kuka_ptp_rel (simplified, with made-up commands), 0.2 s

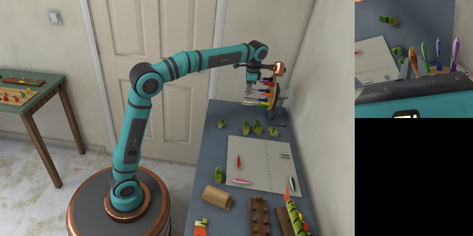R joints -37 12 79 0 89 35, 637 427 202, 0 0 -100, -2 100 0, 17. Base. Camera 518 -733 875, -18 77 -61, 97 22 0

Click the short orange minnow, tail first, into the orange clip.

PTP_REL {A1 0.24, A2 0.33, A3 -0.49, A4 -0.01, A5 0.16, A6 -0.24}
GRIP(0.0)
